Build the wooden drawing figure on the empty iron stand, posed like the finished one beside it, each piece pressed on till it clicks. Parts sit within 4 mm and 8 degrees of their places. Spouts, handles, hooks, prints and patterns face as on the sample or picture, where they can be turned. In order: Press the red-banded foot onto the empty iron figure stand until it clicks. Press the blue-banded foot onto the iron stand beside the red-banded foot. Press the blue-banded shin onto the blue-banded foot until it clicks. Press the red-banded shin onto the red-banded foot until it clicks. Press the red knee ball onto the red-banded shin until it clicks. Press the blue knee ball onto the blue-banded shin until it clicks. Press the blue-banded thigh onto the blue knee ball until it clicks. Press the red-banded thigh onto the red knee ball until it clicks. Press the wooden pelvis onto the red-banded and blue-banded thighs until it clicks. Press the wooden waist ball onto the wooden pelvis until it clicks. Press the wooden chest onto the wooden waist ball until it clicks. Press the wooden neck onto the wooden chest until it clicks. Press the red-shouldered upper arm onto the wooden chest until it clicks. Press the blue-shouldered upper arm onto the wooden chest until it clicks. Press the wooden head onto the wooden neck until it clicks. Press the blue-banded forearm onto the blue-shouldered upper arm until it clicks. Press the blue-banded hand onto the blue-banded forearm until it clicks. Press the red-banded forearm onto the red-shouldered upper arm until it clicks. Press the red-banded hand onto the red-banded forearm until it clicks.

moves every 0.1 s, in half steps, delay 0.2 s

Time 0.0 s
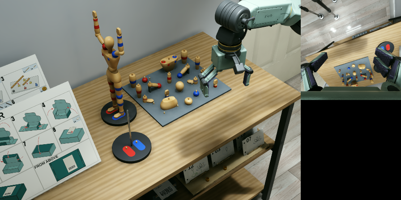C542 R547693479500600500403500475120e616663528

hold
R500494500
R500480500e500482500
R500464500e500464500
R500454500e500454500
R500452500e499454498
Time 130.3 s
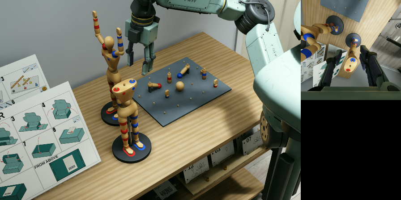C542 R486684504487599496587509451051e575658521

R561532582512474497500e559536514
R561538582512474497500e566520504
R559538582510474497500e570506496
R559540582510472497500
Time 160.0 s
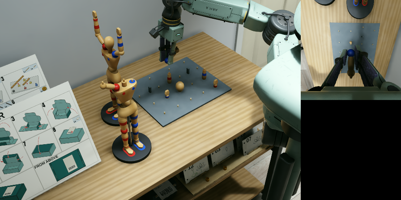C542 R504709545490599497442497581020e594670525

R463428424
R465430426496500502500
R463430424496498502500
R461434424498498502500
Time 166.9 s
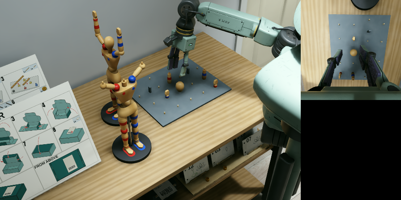C542 R516733556484598488442500581048e607691526

R505536510
R502518502
hold
R500498500500502500500
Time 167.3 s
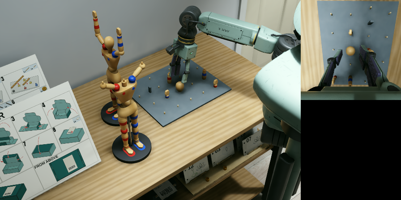C542 R517743559483598488442500581048e607696526

hold
R500502500
R500516500
R502530500
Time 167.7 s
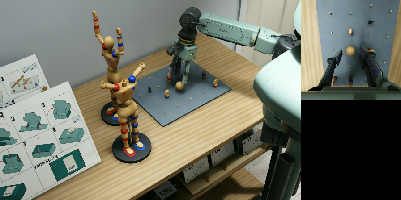C542 R517743559483598488442500582048e607696526

R502540500
R500540500
R500534500
R500522500
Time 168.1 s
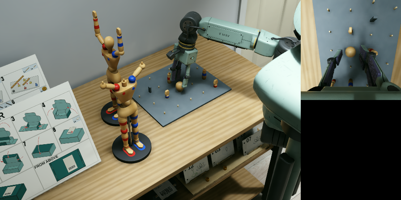C542 R517750559483598488442500582048e608700526

R500512500
hold
hold
hold
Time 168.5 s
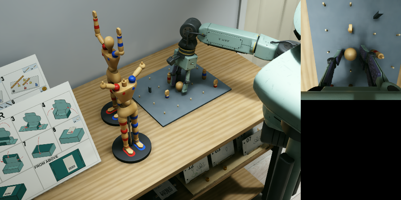C542 R517754559483598488442500582048e608701526

R500500500500500500460
R500500500500500500460
R500500500500500500460
R500500500500500500460
hold
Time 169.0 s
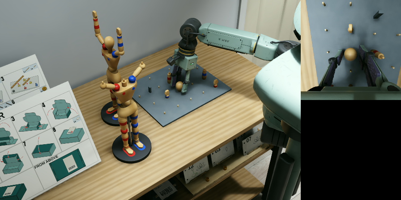C542 R517754559483598488442500582036e608701526

hold
hold
hold
R500490500
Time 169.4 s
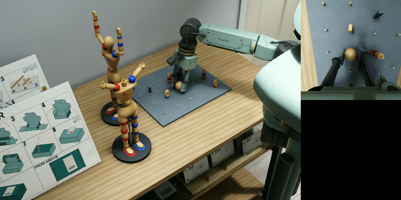C542 R517754559483598488442500582031e608701526

R500472500
R498450494502500502500
R491432487504498502500
R482418475506496502500
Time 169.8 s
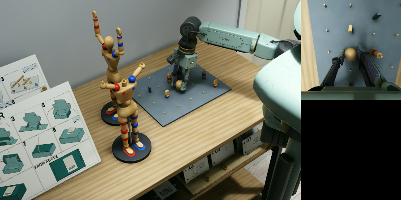C542 R517750559483598488442500582031e608698526

R472414462
R467412454
R465414450500500502500
R463416448
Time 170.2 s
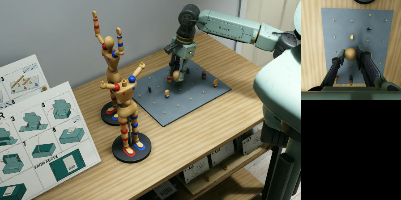C542 R513732553482598492441496581031e606688526

R463414446
R465414446498500502500
R465418446
R463418446498500502500
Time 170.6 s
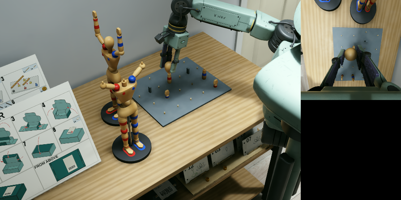C542 R505713541481598492441495581031e600678526

R463418446
R464416444498500504500
R464416444
R464418442498500504500
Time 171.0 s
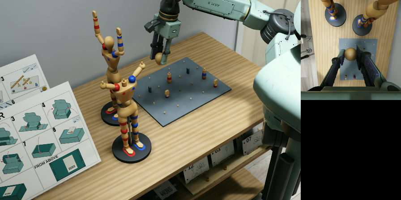C542 R497695529480598491441495581031e592667524

R464420438
R464426432498500502500
R461434426498498502500
R457450423498498498500
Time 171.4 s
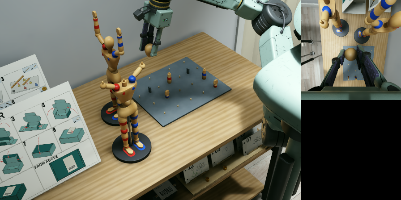C542 R489677516477597490442494581031e582657521

R455470417498496496500
R457490419498496494500
R461506426498496492500e443494487
R470518444498498494500e446516499
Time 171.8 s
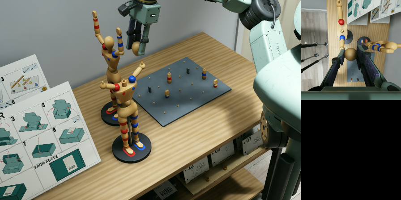C542 R480668498479597489440496580031e570649516

R482524465498498496500e462528508
R493520484e482518505
R498508494e496506502
Re498500500
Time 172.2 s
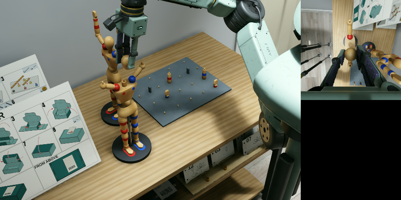C542 R474671488484598487438500578031e562653516

R500500500
hold
R496506496
R487514489
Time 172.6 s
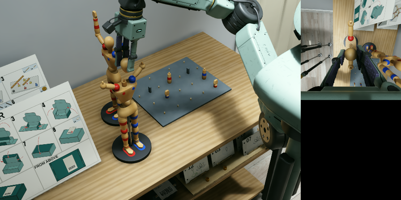C542 R474672487484598487438500579031e562653516

R485520487
R490522493
R496518496
R498512498
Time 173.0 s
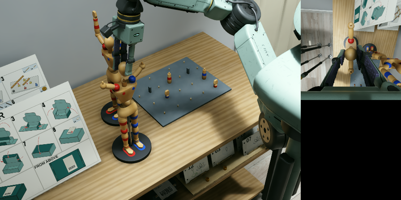C542 R472675485484598487438500578031e560654516

R500510500
R500510500
R500508500
hold
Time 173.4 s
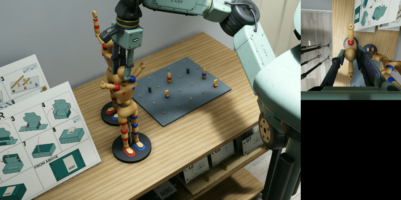C542 R471678485484598487438500579031e560655517

hold
hold
R500508500
R500516500
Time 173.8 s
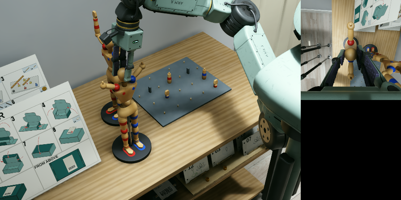C542 R471679485484598487438500579031e560656517

R500516500
R500516500
hold
hold
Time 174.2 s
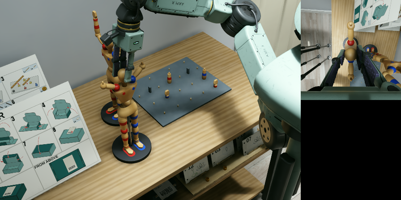C542 R471680485483598487438499579031e561656518

R498508502
R500502502
hold
hold
R500502500502500500510
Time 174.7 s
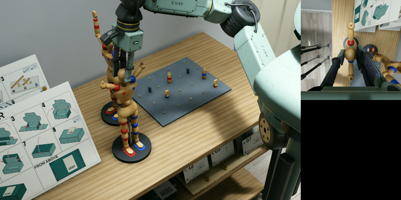C542 R471680485484598487438500579031e560656518

hold
hold
hold
R500488500
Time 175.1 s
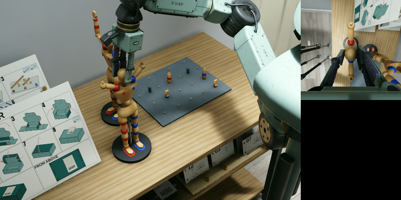C542 R471680485484598487438500579041e560656518

R500470500
R506452506
R515440517
R532452538
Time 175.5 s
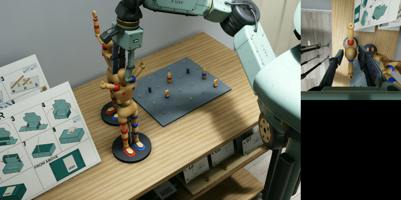C542 R471676485484598488438500578042e560653516

R554480563498502500500
R565506578
R567520582
R567526576
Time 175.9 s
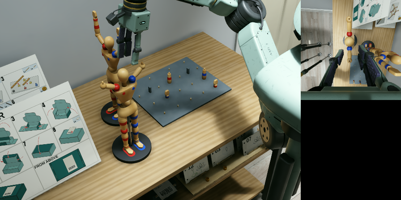C542 R480668495483598487439500579042e570654518

R567532578
R565534578500502498500
R565540578e571524508
R563542574e572514500
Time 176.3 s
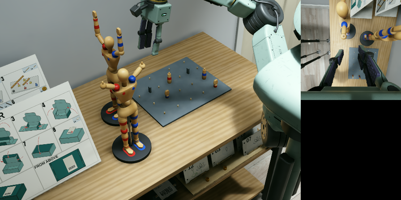C542 R495674513483598487439500579042e585662523

R561544572e568514496
R558550571e566510492
R559556573502502500500e562516492
R556556569e552530497
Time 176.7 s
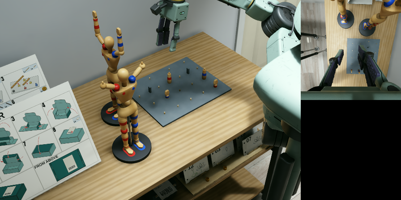C542 R509684529483598487439501580042e600665522

R554560569500502500500e544522495
R550564567e545512489
R550568567
R548570563502502500500
